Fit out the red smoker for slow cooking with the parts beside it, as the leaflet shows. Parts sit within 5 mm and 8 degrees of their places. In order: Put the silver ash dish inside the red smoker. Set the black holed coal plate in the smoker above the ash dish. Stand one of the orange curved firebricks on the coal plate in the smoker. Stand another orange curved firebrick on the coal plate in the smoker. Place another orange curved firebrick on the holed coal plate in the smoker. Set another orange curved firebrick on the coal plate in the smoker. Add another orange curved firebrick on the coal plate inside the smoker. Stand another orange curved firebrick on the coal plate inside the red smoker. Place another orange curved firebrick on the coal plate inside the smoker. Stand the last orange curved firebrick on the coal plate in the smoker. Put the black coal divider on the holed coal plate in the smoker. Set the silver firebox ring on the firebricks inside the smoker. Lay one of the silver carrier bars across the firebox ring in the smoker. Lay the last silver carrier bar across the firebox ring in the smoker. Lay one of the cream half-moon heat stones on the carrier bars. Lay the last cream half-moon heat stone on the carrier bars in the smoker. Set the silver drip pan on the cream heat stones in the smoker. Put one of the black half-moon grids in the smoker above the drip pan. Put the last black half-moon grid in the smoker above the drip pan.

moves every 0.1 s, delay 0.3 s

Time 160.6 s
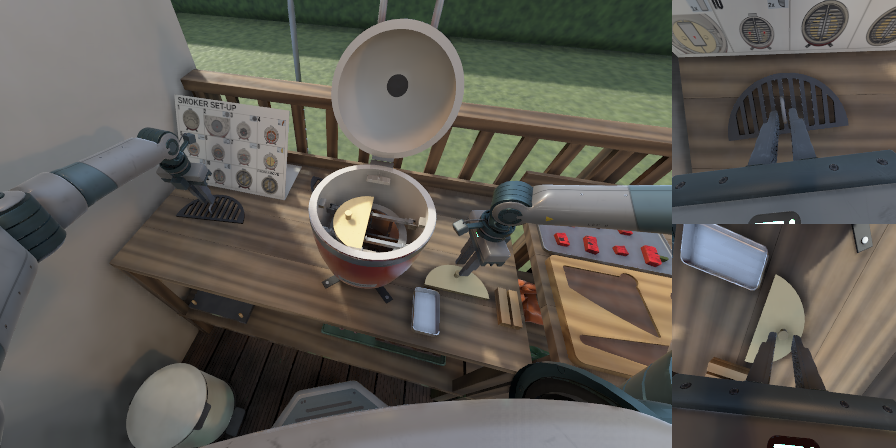C552 R588667340500600500501500600025e652562297 L394666404503598521599500487016e379579308 E491552

hold
hold
hold
R499498499
R498498499
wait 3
R500504498500501500515e497499505
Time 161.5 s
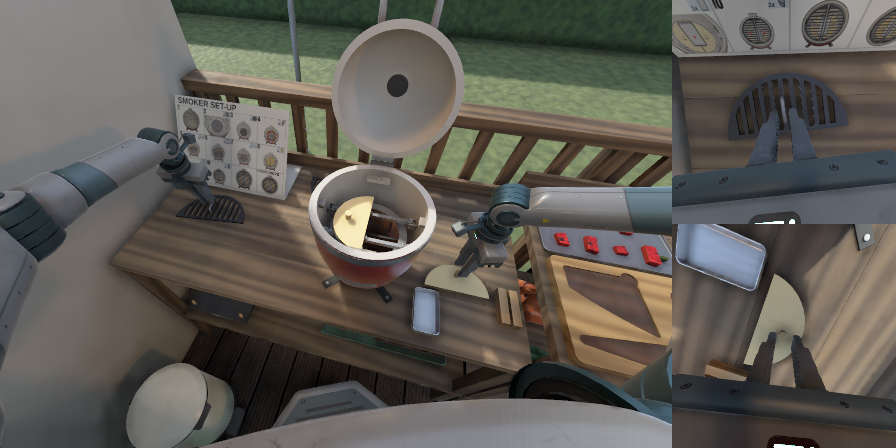C552 R588668340500600500502500600025e652563298 L394666404503598521599500487016e379579308 E491552

R500510497500503500500
R500515497
R500516498
R500514499
R500511499
R500507498
